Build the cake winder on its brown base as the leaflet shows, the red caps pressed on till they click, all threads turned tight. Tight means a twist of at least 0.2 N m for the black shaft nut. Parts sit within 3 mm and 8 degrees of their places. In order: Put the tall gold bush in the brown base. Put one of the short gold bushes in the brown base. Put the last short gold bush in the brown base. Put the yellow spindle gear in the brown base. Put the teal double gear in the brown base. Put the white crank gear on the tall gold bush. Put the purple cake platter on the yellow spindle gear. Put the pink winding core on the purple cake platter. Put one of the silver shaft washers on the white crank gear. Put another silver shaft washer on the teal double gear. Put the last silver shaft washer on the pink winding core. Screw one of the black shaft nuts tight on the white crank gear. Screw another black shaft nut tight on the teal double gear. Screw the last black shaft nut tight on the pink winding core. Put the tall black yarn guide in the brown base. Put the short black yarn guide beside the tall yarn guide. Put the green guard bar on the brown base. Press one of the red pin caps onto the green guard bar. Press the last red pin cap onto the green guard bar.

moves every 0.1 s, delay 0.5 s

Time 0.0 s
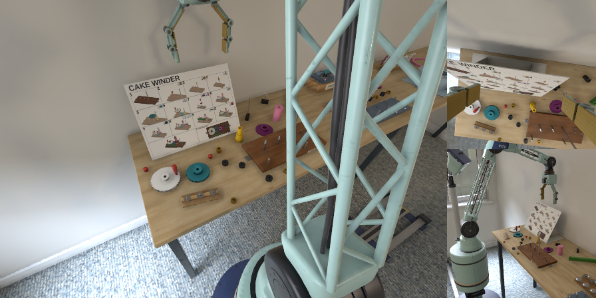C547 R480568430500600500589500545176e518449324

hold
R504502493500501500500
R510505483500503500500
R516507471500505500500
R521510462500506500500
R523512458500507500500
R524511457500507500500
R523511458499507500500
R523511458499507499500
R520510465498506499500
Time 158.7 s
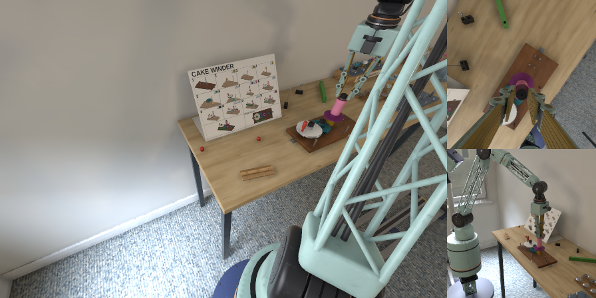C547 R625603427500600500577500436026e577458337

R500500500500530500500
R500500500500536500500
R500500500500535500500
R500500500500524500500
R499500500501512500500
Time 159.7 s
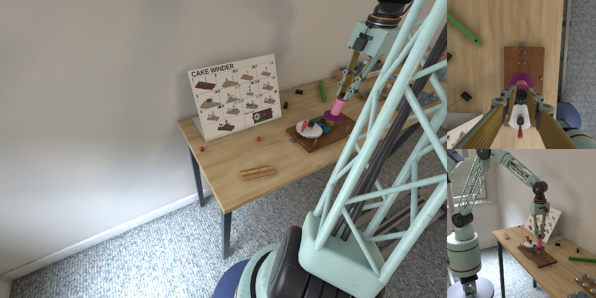C547 R626603427500600500532500405025e577459337

hold
hold
hold
R500499500
R500494500
R499488501500501500500
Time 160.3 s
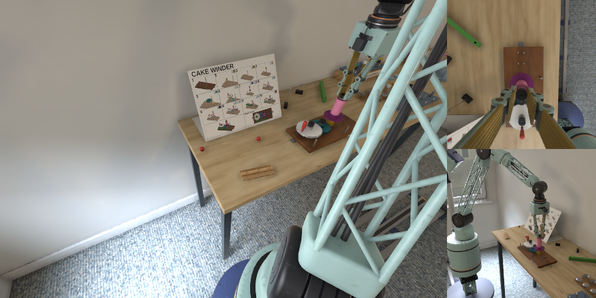C547 R626603427500600500530500404025e577458337

R496481505500502501500
R491479510499504502500
R482483519499507502500
R474491527499511503524
R468499533499513505500
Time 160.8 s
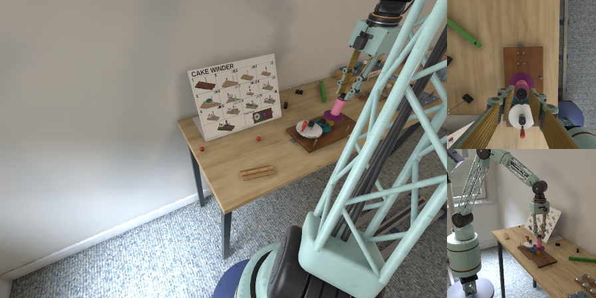C547 R625600427500600500528500404036e577458336

R467505537500514506500
R465510538500515506500
R465513537500515506500
R466516537501515505500
R466518536502515505500
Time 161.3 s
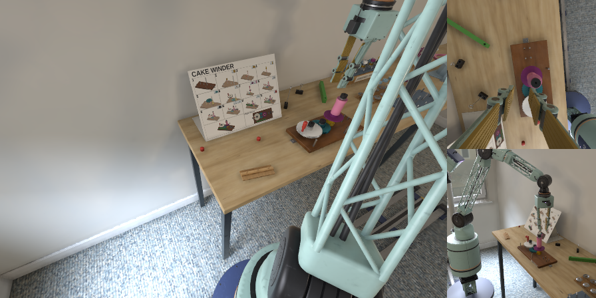C547 R617593436497600499515500401037e574458339

R466519535503514506500
R468520534503514506500
R475520528503511505500
R482517520503508503500
R491510510
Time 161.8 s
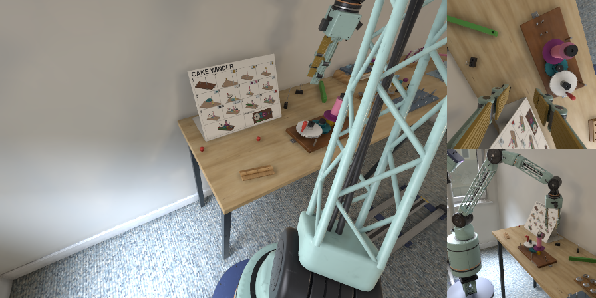C547 R598599456488599500487498401060e572467353

hold
hold
hold
R500514500501498501500
R500528500500497501500
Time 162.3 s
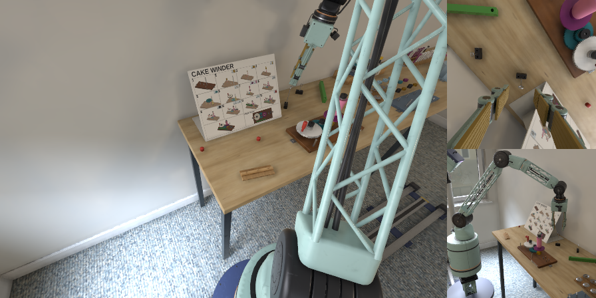C547 R585609471482598505468499405060e569474365

R501539501500498500500
R500541499
R500543500
R500542500
R500538500
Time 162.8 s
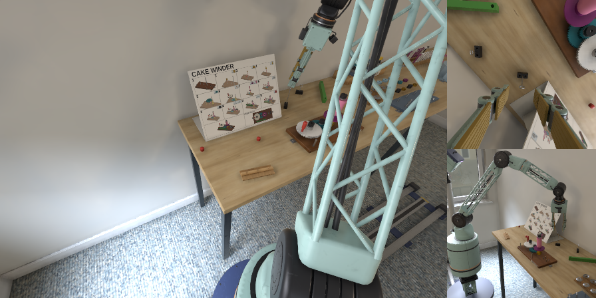C547 R585612471481598506470500405060e570474365

R500531500
R500522500
R500513500
R500505499
hold
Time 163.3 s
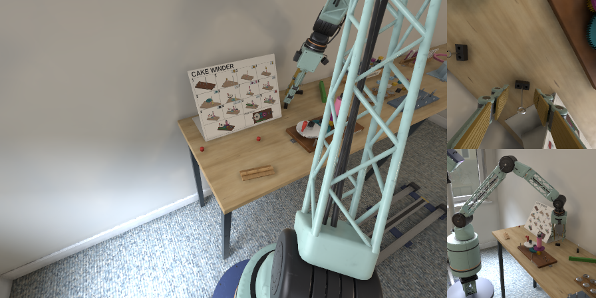C547 R585635471481598505471499404060e572483374

hold
R500500500500500500468
hold
hold
hold
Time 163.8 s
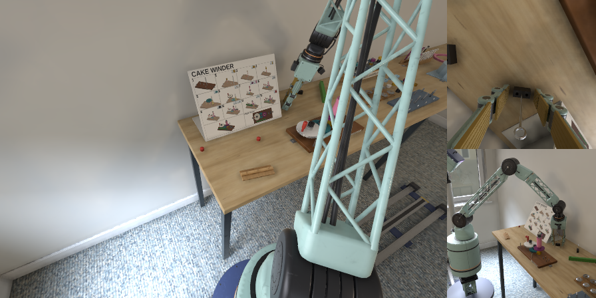C547 R585643471481598506471500404060e574487378

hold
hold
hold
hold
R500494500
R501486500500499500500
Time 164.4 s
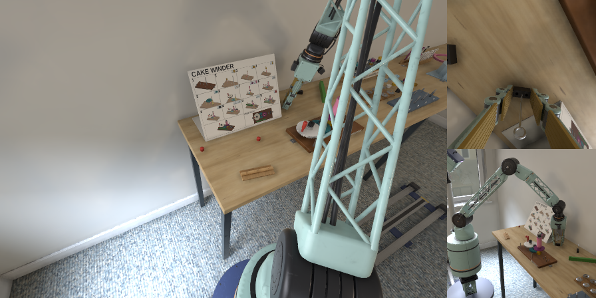C547 R585643471481598506471500404039e574487378

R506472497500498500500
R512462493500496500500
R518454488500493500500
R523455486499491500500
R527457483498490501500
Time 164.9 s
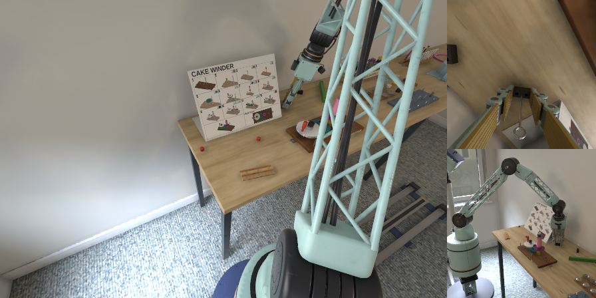C547 R585642471481598506471500404039e574486377

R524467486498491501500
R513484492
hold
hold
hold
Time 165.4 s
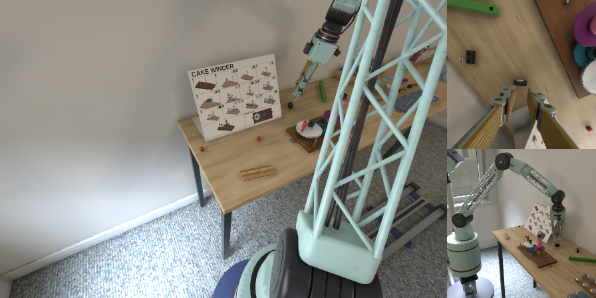C547 R593620466481598505482501402028e575478367

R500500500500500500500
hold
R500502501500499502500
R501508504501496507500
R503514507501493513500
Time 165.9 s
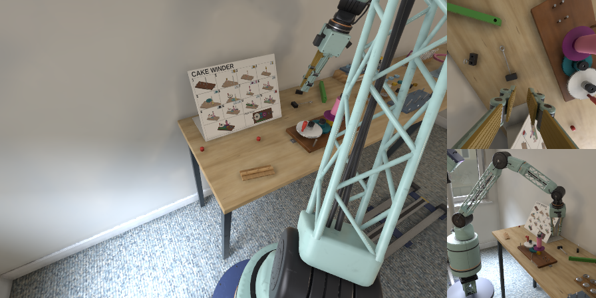C547 R598614463480598502488500401028e577475363

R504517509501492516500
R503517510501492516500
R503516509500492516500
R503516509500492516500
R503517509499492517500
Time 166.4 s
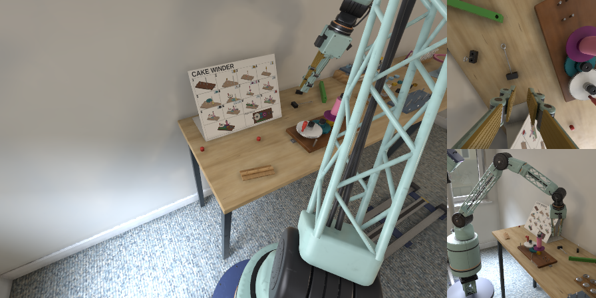C547 R599616464474596502492500400028e580477365

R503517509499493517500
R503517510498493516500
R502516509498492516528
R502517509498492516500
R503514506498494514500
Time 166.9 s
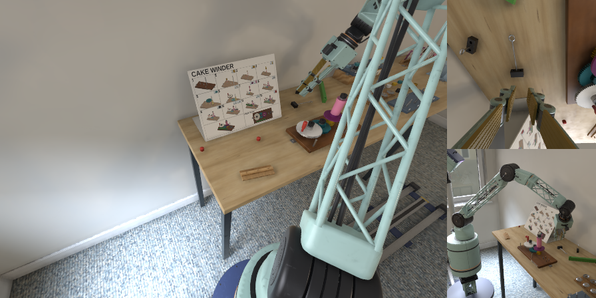C547 R600625469446584494509499400028e598500380

R501508503499497509500
hold
hold
hold
hold
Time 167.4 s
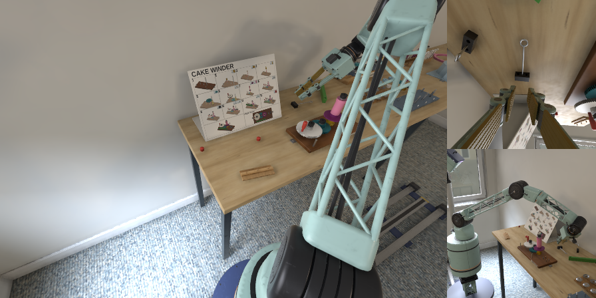C547 R602633473428567482523500403041e610529393

hold
R500509501499498500500
R500518502499495500500
R500522502
R500517500
R500512499
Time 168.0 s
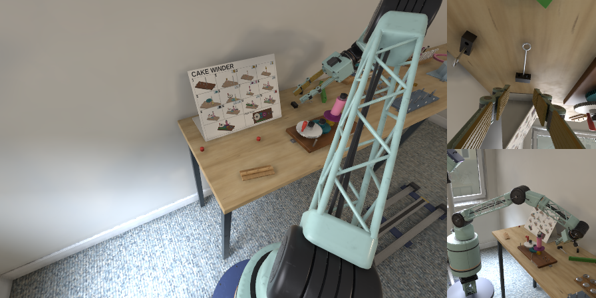C547 R602634474426564482524500403056e612532394

R500509500
R500504500
hold
hold
R500500500500500500472
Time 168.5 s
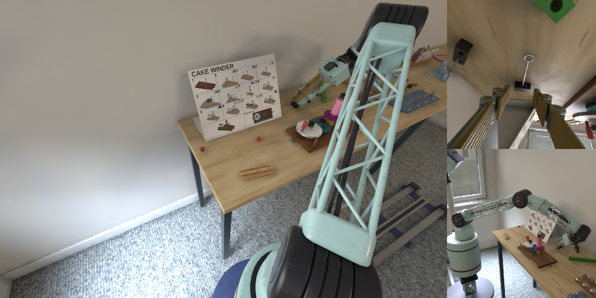C547 R602641474426564478528499404056e612540398

hold
hold
hold
hold
hold
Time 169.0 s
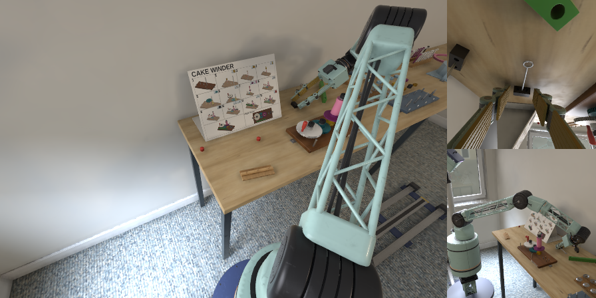C547 R602644474426564478528500404056e612541398

hold
hold
R500494500
R501488500501499498500
R501486498503498493500
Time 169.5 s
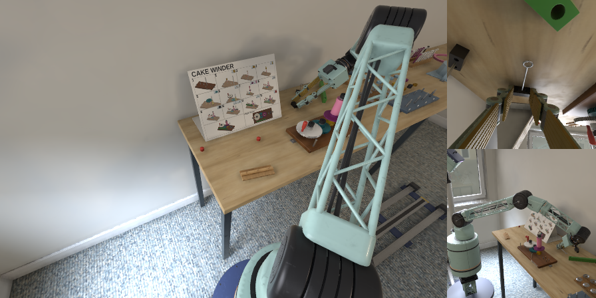C547 R602644474426564478528500404038e612541398

R502488495504497487500
R503490493505496482500
R503491494506495480500
R502493494507494480500
R503495494507495480500
R503495494507495481500
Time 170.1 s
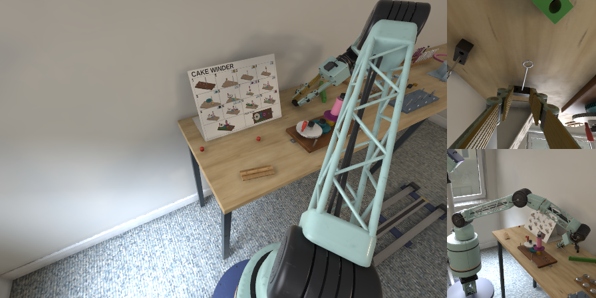C547 R602639474430568479530500404038e609531396

R503495494507495481500
R502496494507495481500
R502497494508495481500
R503498494508496482500
R503498494508496482500
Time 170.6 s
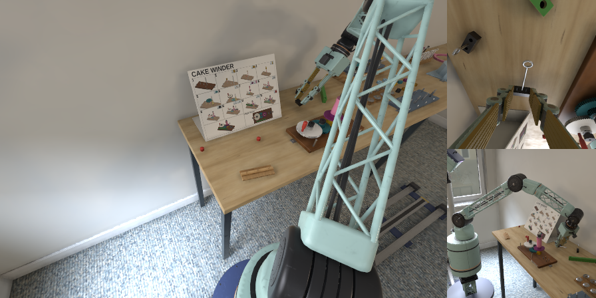C547 R604636470458589484537501407038e594506387

R503499494508496482500
R502499494509495482500
R502500494509495482500
R502501494509496483500
R502502495509496485500
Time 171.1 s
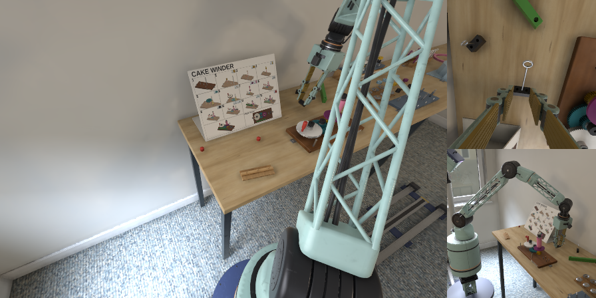C547 R605635467486599494544501410038e582490378

R502502495508497486500
R501502495507497488500
R500502496506498490500
R501502497505498491500
R501503498505498492500
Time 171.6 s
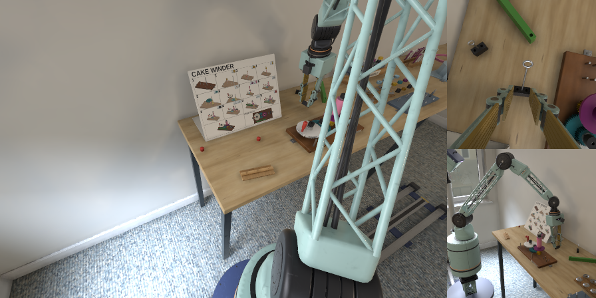C547 R607635464516598510552500414038e568476368

R502503497505498492500
R502503496505498493500
R501503497505498493500
R501503498504498493500
R501504498505499492500
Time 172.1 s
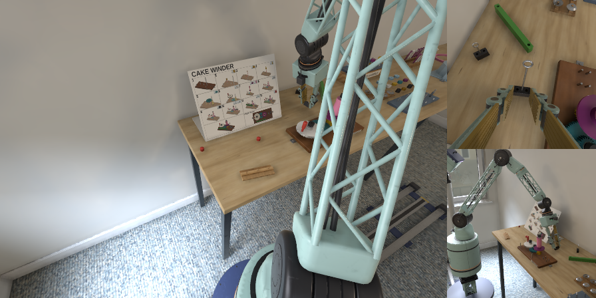C547 R608636461535591524557500418038e561472364

R502505497505499492500
R502505497506498492500
R501506497506497492500
R499507499505498494500
R499507500
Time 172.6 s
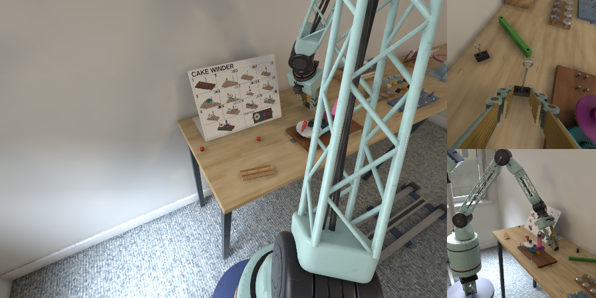C547 R608638460545583534560500420038e558471364

R500506500
R501506500499500501517
R501505500
R501502500500500500500
hold
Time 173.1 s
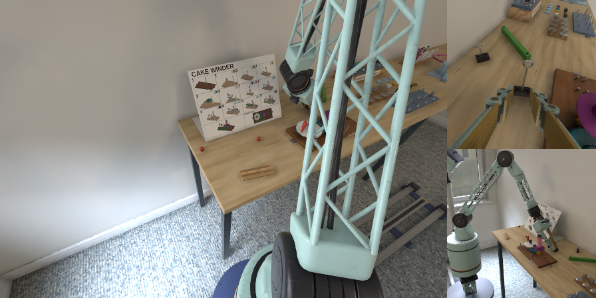C547 R609641458554572544563500422038e555475369

hold
hold
hold
hold
hold
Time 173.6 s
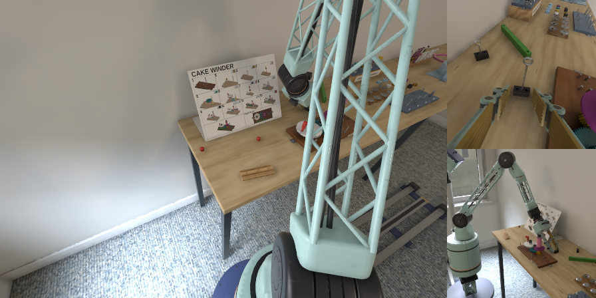C547 R609643458554572544563500422056e555476371

R501497500497500503500
R501494500494500507500
R502493501494500508500
R501496502494500508500
R501498501495500507500
R501498501495500507500
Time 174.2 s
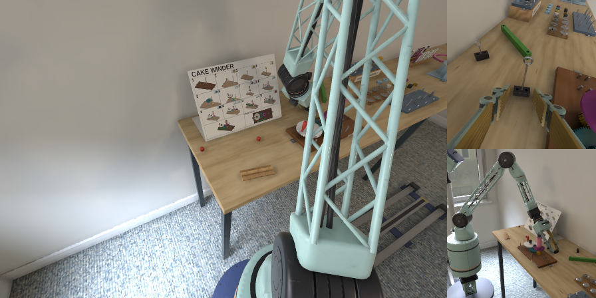C547 R609643458554572543563499422056e556476370

R501498501495500507500
R502498502495500506500
R502498501495500506500
R501498501495500506500
R501498500495500506503
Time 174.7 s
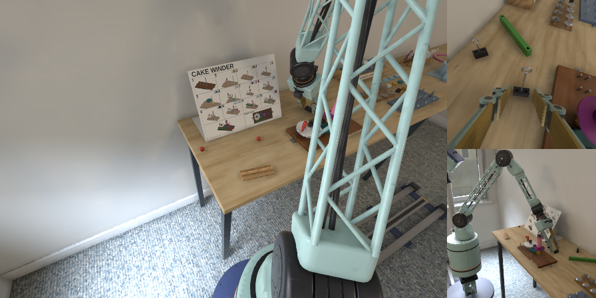C547 R610641459545582535563499422056e559473365

R501498501495500507500
R502498501494500508500
R502498501493499509500
R501498501493499509500
R502497501491500511500
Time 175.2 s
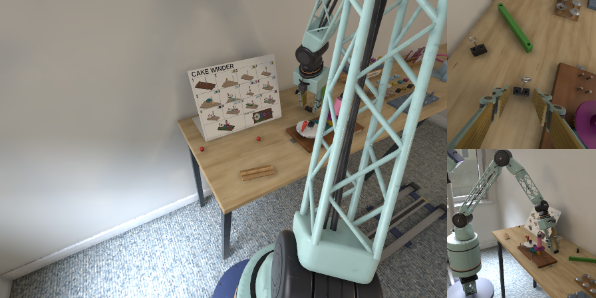C547 R610640459535590527562499422056e563472364

R502496502490500514500
R503496503489500515500
R502496502490500513500
R501498502494500508500
R501500500
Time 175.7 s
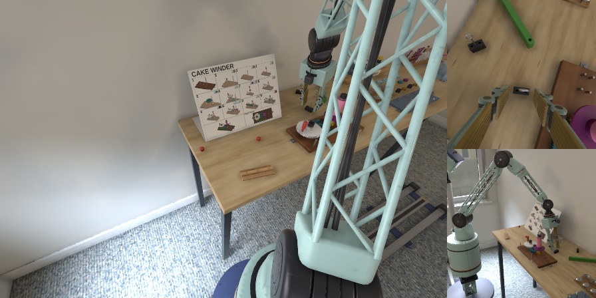C547 R611638460522596517563499422059e569474365

hold
hold
hold
hold
R502506502
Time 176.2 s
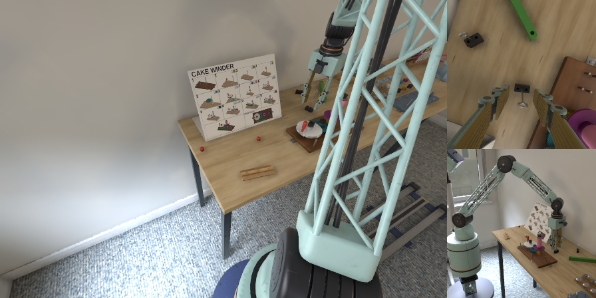C547 R612636461500600500563500422059e579483371

R504511503500499500500
R504515503
R502513501
R500511500
R500508500
R500504500
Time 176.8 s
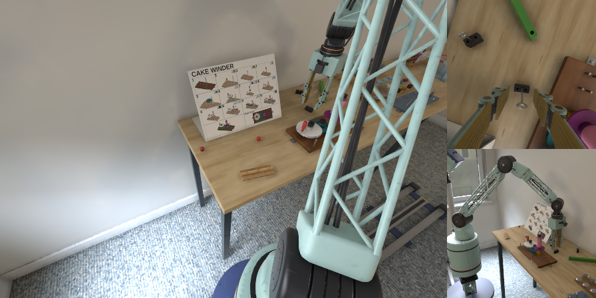C547 R613637461500600500563500422059e579483372

hold
hold
R500500500500500500469
hold
hold
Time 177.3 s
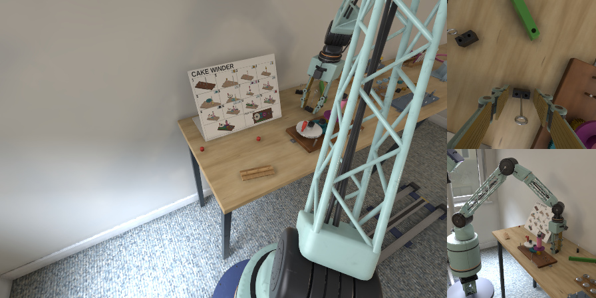C547 R614644462500600500564500423059e581487375

hold
hold
hold
hold
hold
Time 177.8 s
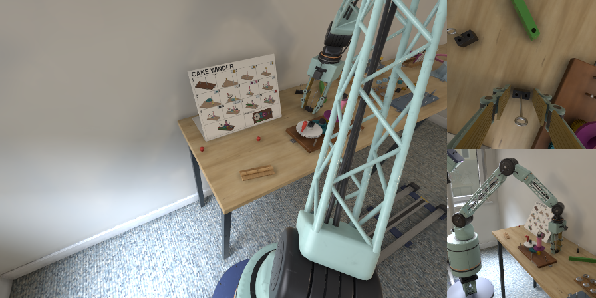C547 R614644462500600500564500423041e581486375

R500494500
R500487500
R503474497500501500500
R508466493500502500500
R516460485500504500500
R524463478499505501500
R530468472499507501500
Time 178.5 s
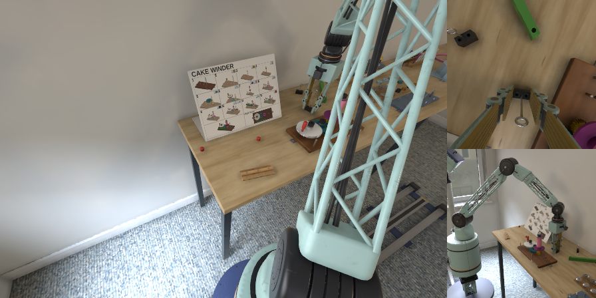C547 R614643462500600500564500423038e580486374

R534476470499508500500
R535488468499508500500
R534500468498508500500
R529516473498507499500
R524527478499505499500
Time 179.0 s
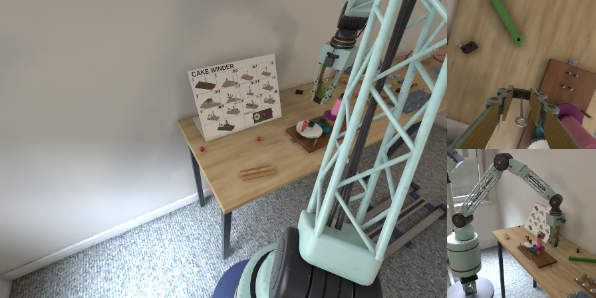C547 R620626456500600501559500420038e581477364

R516532485499503499500
R509528491499502499500
R503516497
R501505499
hold
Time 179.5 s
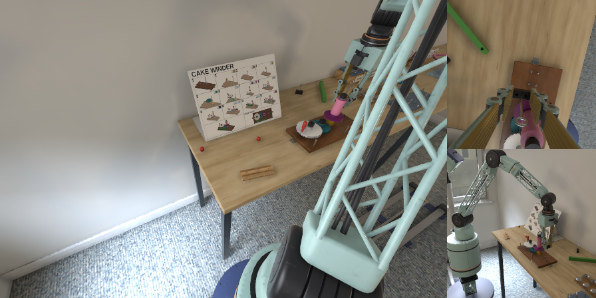C547 R637622439499600501547501412038e589472353

hold
R500504500
R500509500
R500511501
R500510500
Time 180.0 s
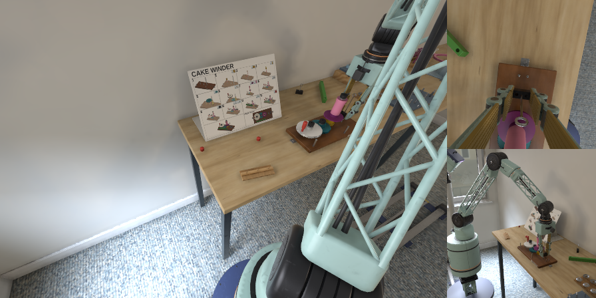C547 R642633435500600500544500410038e594476355

R500510500
R500509500
R500505500
hold
hold
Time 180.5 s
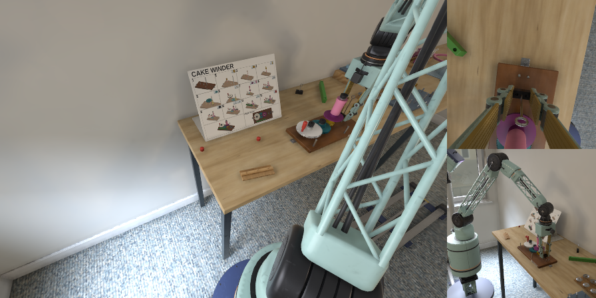C547 R642636435500600500544500410038e595477357

R500500500500500500511
hold
hold
hold
R500497500
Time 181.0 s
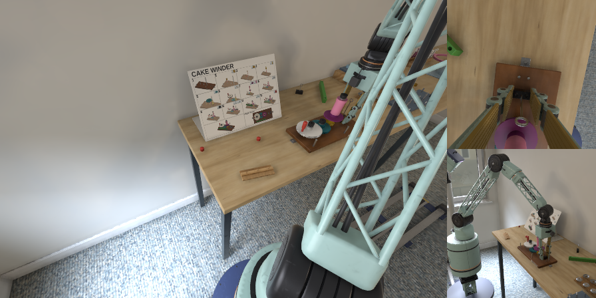C547 R642639435500600500544500410038e596478358

R500491500
R499480500
R499467500
R500457500
R501452500
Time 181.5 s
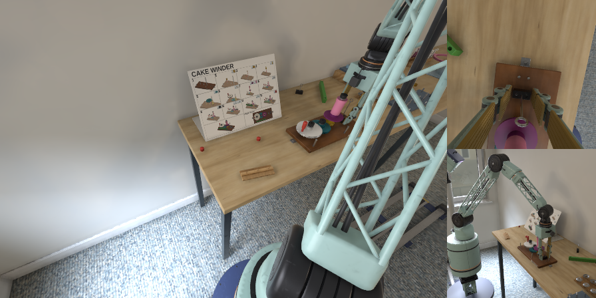C547 R642639435500600500544500410050e596478358

R500454501500500500500
R498460503500499500500
R495467509500497499500
R491474518501493497500
R487482528502490495510
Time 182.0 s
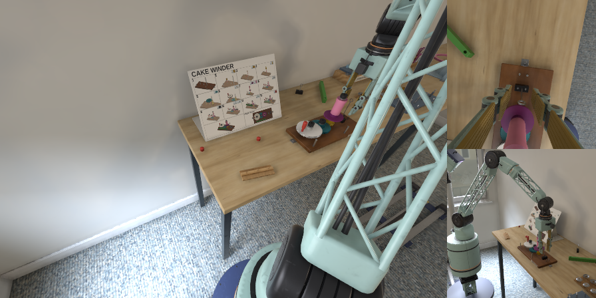C547 R642623435500600500544500410050e592473353

R484492536504487493500
R481500541505485493500
R480506542506484493500
R480511542507484493500
R480514542508484493500
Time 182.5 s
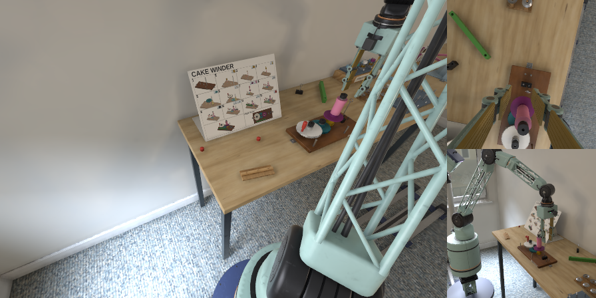C547 R639604440504600502550500414050e586466346

R480516542509484494500
R480518541509484495500
R480519541510485495500
R480520541510485495500
R480520541511484496500
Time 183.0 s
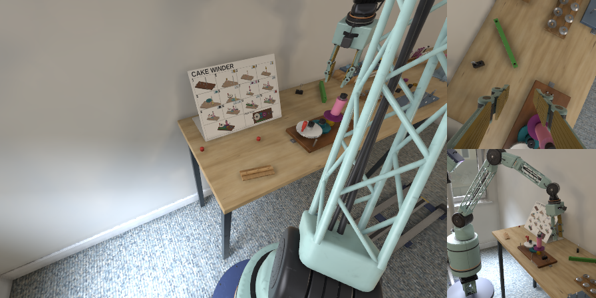C547 R629606462514598513573499431060e577468354

R480522542511484497500
R482519537510485498500
R485517530508488498500
R491511519506492499500
R496505509
